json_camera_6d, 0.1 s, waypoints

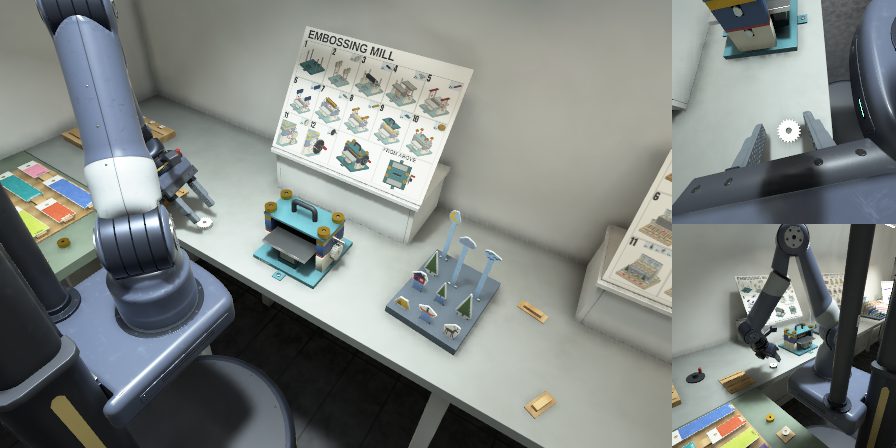R -324 -34 1011, 57 72 39, -30 62 -72, 55. Base. Camera 702, 5 -75 -66
{"arm": {"position": [-0.324, -0.034, 1.011], "rotation": [0.765, -0.293, -0.573, -0.302, 0.624, -0.721], "gripper": 0.055}, "base": [0.000, 0.000, 0.000]}

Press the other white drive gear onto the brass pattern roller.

{"arm": {"position": [-0.324, -0.034, 1.011], "rotation": [0.766, -0.291, -0.573, -0.305, 0.620, -0.723], "gripper": 0.055}, "base": [0.000, 0.000, 0.000]}
